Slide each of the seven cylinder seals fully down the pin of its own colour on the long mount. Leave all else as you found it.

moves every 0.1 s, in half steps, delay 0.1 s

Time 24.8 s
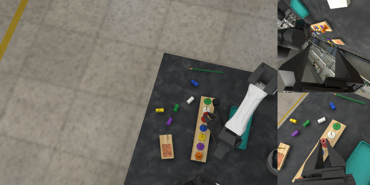C565 R537934422467575557587500550015 L525920355502549587420553472075

R501518501500500497509
R503530500
R501538501
R502538504
R500534503
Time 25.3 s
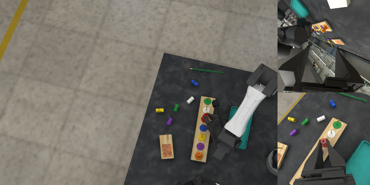C565 R537937422467575557587500550015 L525920355502549587420553472075

R500526503
hold
hold
R500514503500500497510
hold
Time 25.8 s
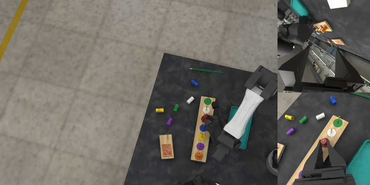C565 R537940422467575557587500550015 L525920355502549587420553472075

hold
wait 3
R504490498497502497500
R507470493494504497500
R503456491484508499500
R497454492473514500500
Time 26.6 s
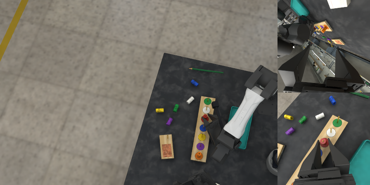C565 R538939422468576557587500549025 L525920355502549587420553472075

R487462491463516501500
R477472495459520500505
R467484500457520499500
R462490500456522500500
R457494499456522500500
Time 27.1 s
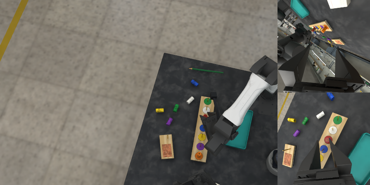C565 R534933421474588540592510537030 L525920355502549587420553472075

R456494500456520500500
R456496500455520502500
R456498500455520502500
R457500499455522502500
R456502497456520500500
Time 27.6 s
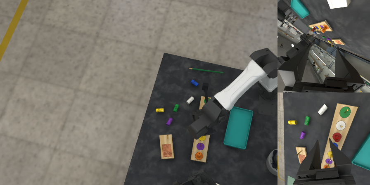C565 R526933422479597514597518518030 L525920355502549587420553472075

R456502497456520500500
R456500497455520502500
R455498499456522503500
R455498499456522503500
R453498497456522500500
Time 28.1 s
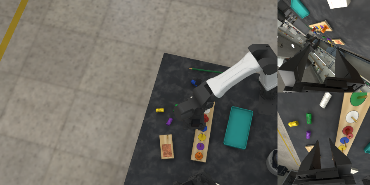C565 R517934421480597486598520497030 L525920355502549587420553472075

R452500499456522500500
R450504500456522500500
R450506500456522500500
R450506500456522500500
R455506502456522500500
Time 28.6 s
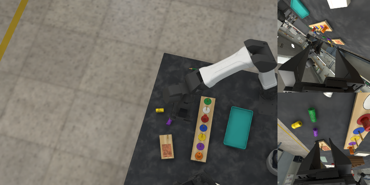C565 R508935421475588460596515475030 L525920355502549587420553472075

R462506503456522500500
R472510501458520502500
R483518501465518500500
R493526499472514498500
R496522499
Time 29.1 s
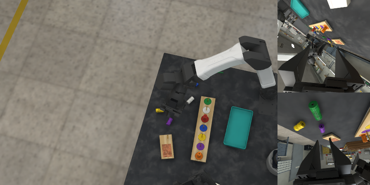C565 R500936421467572439590506458030 L525920355502549587420553472075

hold
hold
hold
R504522501497502497500
R504536501
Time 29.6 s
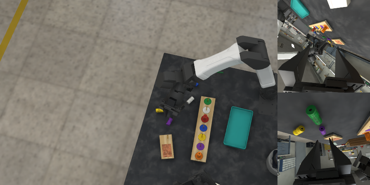C565 R499938421465568436589503454030 L525920355502549587420553472075

R506546503
R504542501
R503534503
R501524501
R501516501
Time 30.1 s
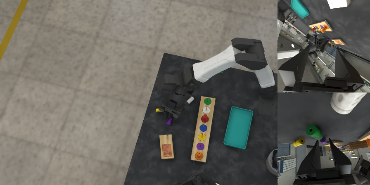C565 R500946421465568436589502454030 L525920355502549587420553472075

hold
hold
R501508501499500499470
hold
hold
hold
